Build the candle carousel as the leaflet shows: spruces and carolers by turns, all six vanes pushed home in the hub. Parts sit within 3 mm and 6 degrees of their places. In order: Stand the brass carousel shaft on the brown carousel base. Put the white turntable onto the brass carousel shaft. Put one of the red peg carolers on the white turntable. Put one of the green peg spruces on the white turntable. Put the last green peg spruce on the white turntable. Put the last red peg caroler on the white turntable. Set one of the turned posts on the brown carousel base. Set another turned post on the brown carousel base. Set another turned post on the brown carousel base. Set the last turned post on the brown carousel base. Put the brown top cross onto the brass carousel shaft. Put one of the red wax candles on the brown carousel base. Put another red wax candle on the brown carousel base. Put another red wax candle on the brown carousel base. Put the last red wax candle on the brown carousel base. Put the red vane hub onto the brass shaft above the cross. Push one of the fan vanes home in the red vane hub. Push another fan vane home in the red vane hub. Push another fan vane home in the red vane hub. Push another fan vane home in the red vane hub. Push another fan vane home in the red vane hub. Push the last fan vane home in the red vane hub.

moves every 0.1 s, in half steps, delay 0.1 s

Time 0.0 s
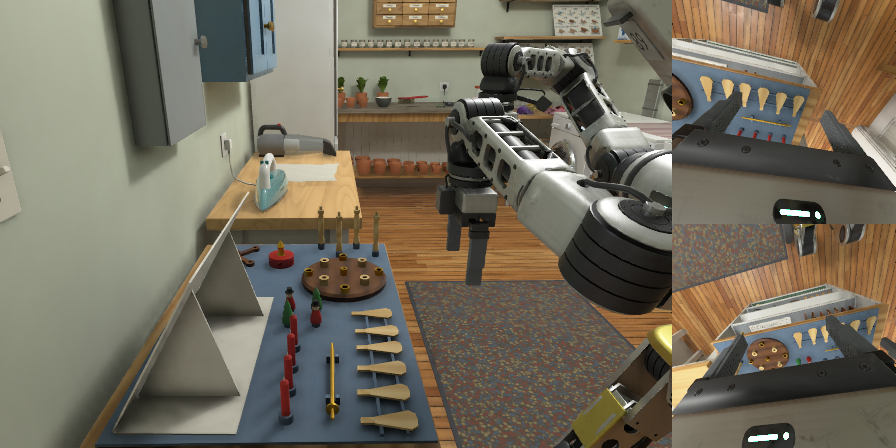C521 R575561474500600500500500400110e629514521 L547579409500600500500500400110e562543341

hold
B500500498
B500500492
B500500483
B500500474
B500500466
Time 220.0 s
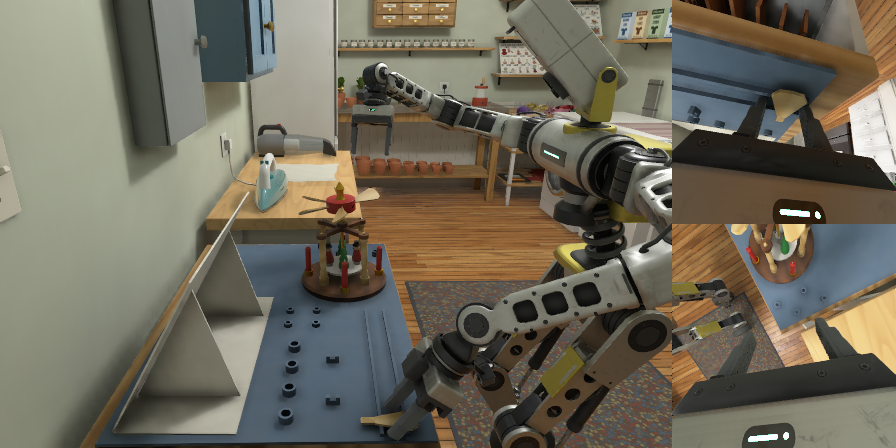C521 R522569567492594467403500525083e586548613 L520638391443582499501500400036e611557374

L500500500500500500464
hold
L500496500
L500480500
L500462506502502501500
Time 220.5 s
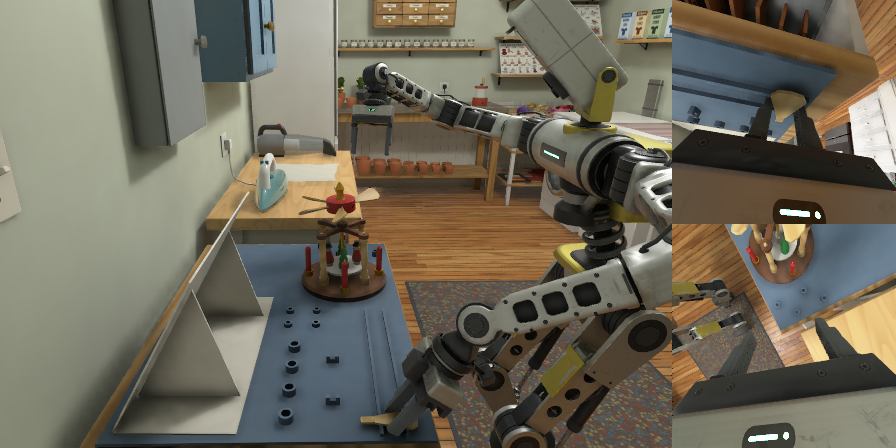C521 R522570567492594467403500525083e586548613 L520637391443582499501500400031e612557374

L502454535505506498500
L503454565508508497500
L504458587510512495500
L504460598511514493500
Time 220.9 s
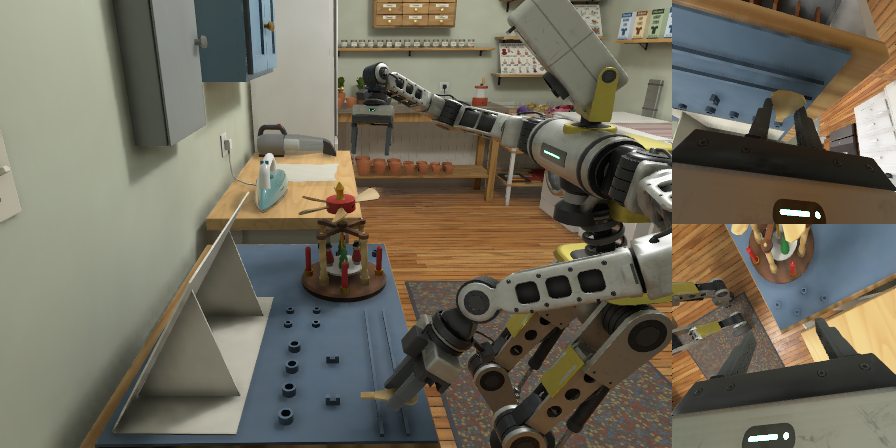C521 R522570567492594467403500525083e586548613 L520628400444583505497504400031e613555374

L504458602514514492500
L503458604514512492500
L504458602514514492500
L504458602514514492500
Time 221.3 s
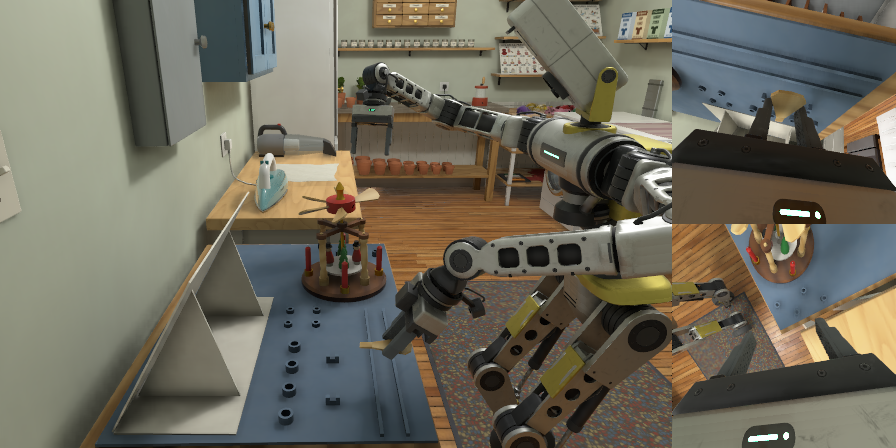C521 R522569567492594467403500525083e586548613 L520620419449584517489513401031e608553375

L506458603513514494500e457480522
L506458603513514494500e457476524
L506456603513514494500
L504458602514514492500
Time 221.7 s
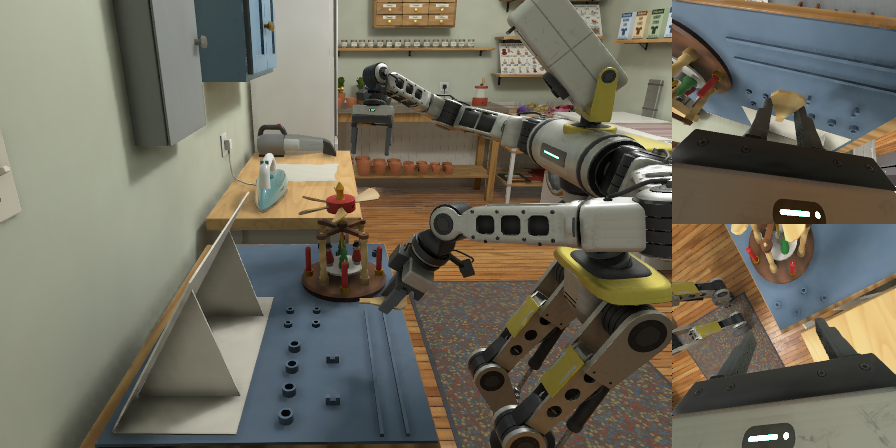C521 R522570567492594467403500525083e586549613 L521610443456584531479524405031e597548381

L504456602514514492500
L505458600514514492500
L507456601513512494500e455480541
L507456601515512495500e456480543
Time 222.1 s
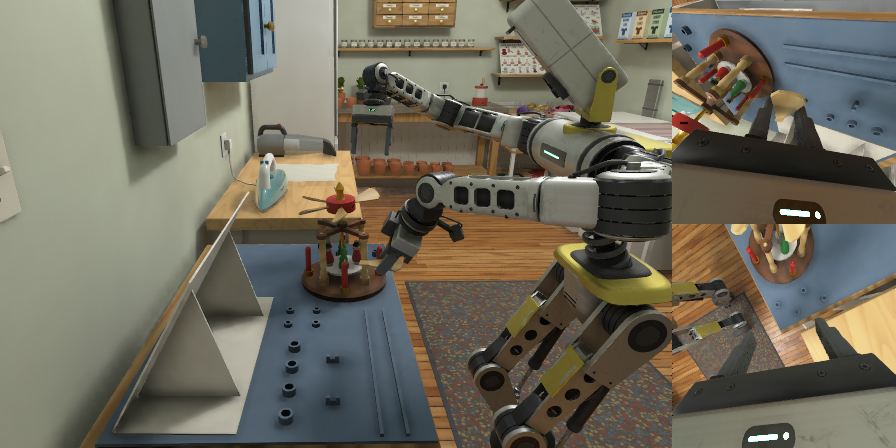C521 R522569567492594467403500525083e586548613 L522602462463583542472533410031e589546386

L504456602515514495500e454486549
L505458600514514492500e455488551
L507460595513512494500
L505460588512512496500
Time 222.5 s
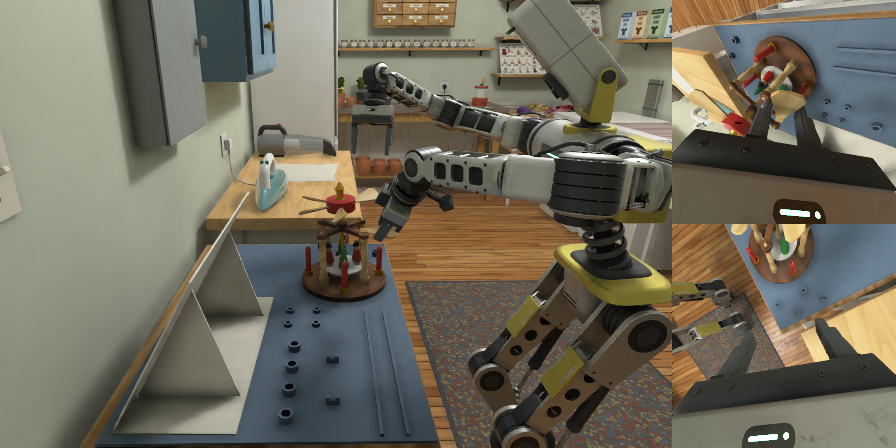C521 R522570567492594467403500525083e586549613 L523592487473580554465544417031e577542399

L505470566510510495500
L503480544506506496500
L500490522
hold
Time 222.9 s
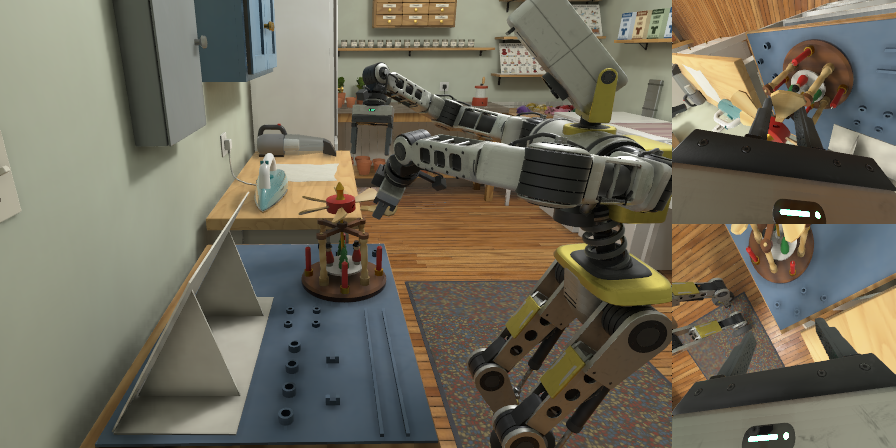C521 R522570567492594467403500525083e586549613 L523586499478577560461550422031e573542404

L500500500
hold
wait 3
L488498498504502495500
L477496498507504492500
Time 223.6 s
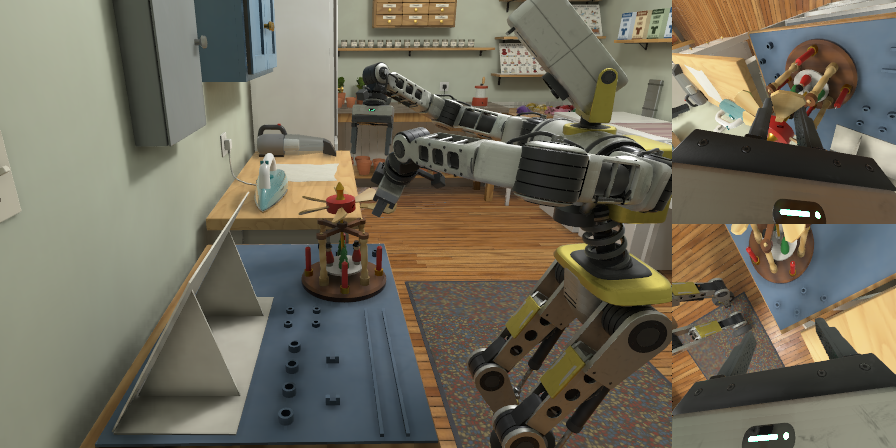C521 R522569567492594467403500525083e586549613 L523586500478577560461550422031e573541405

L476498502505502491500
L481500506
L486502508501500498500
L486504508
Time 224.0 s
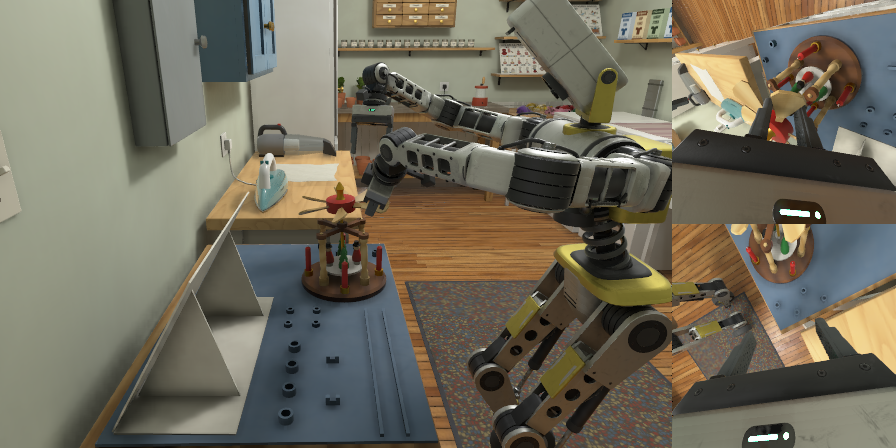C521 R522569567492594467403500525083e586549613 L519585500483576563463554425031e571545408

L486504510
L487502512498500499500
L488502508499500502500
L492502505502500505500
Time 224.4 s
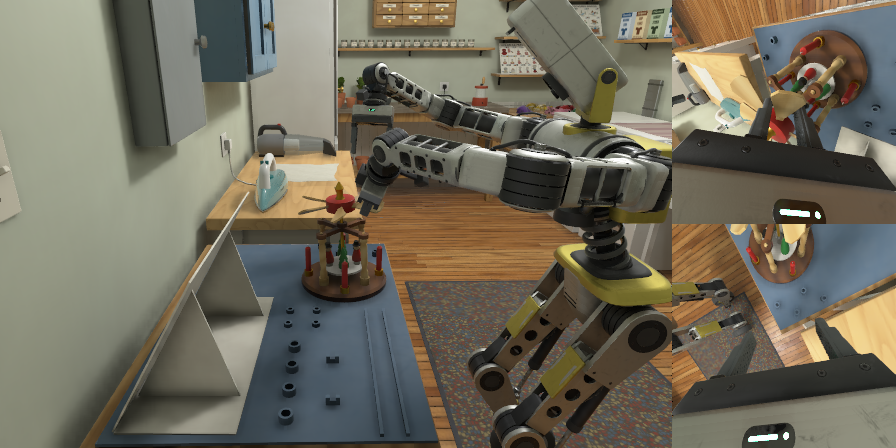C521 R522569567492594467403500525083e586549613 L516586502484576563463554425031e569545410

L497504503505498510500
L501504503504498512500
L507504503502498511500
L509504504501496509500e508484490
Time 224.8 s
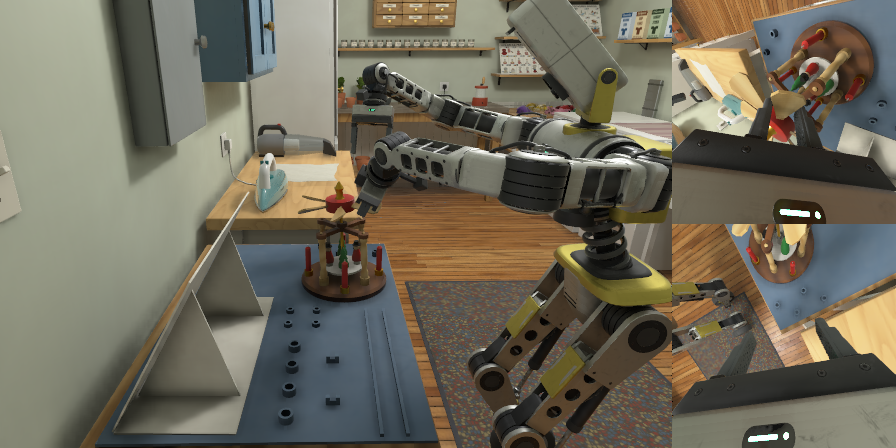C521 R522569567492594467403500525083e586549613 L515587503478573564460553426031e570546409

L511504506499496508500e507482494
L509502505499496508500
L506502502
hold
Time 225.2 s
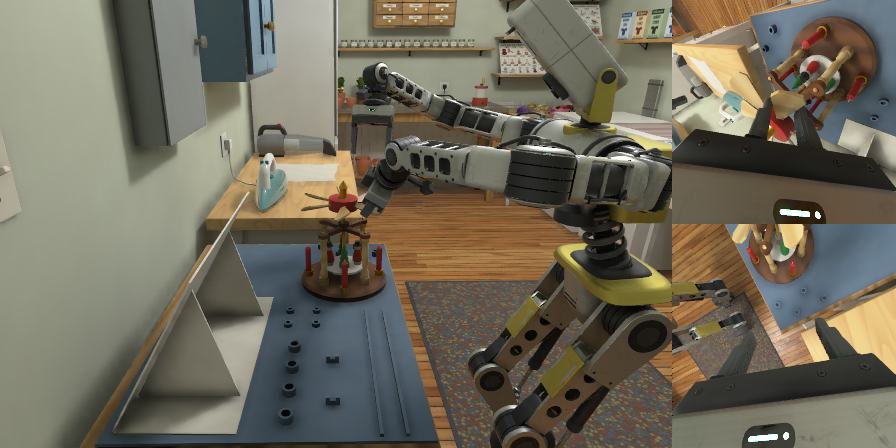C521 R522570567492594467403500525083e586549613 L517588504471572563459550424031e571543408

hold
hold
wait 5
L500500500500500500514
hold
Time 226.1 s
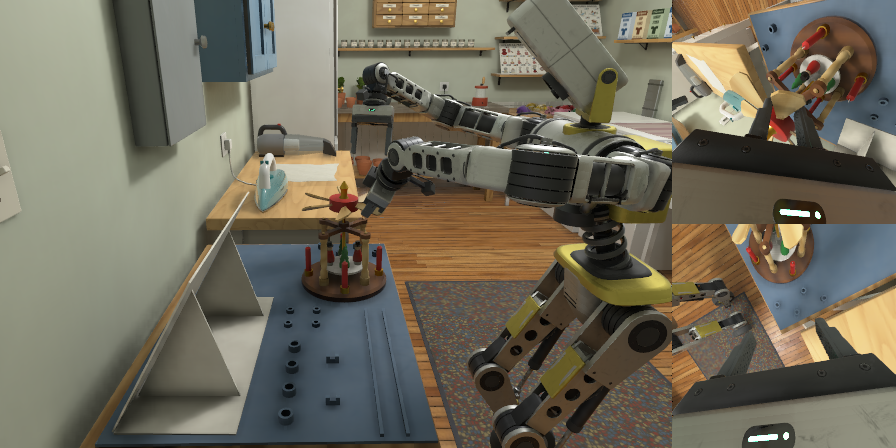C521 R522569567492594467403500525083e586549613 L517588504471572563459551424031e571543408

hold
hold
L502492494
L509480482
L516468470
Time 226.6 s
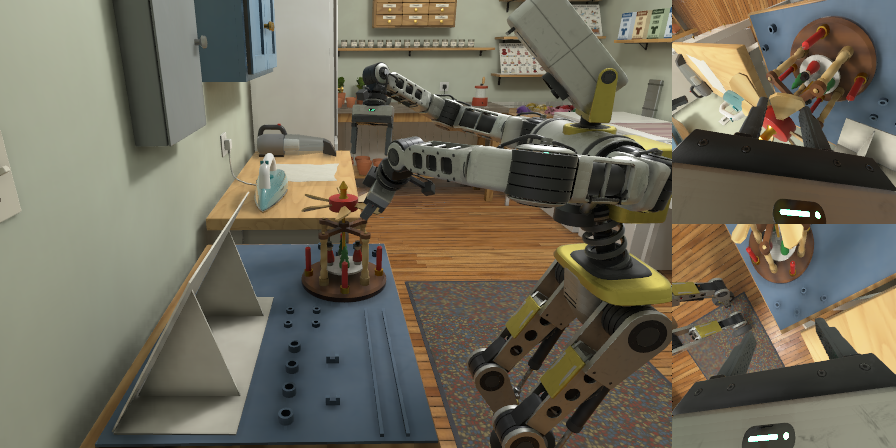C521 R522570567492594467403500525083e586549613 L517587503471572563459551424045e571543407

L522462464
L537458458
L555458450
L565458448
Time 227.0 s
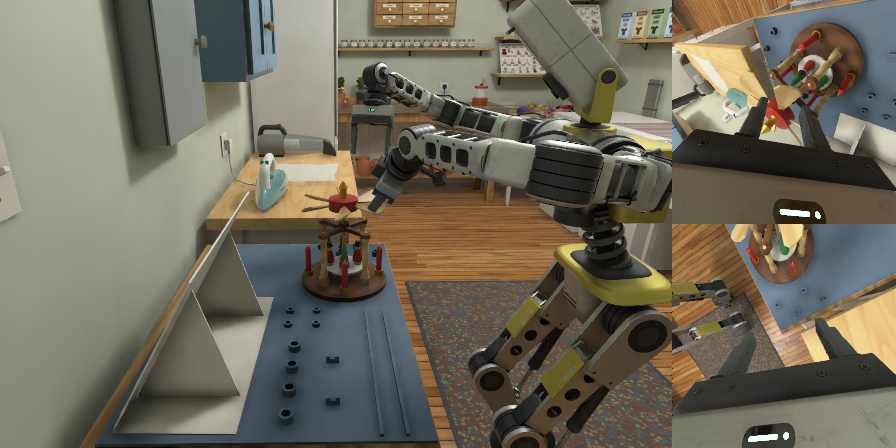C521 R522570567492594467403500525083e586549613 L524579495471572563459550424045e580539397

L566460450
L557468457e550490457
L542476469
L523486483
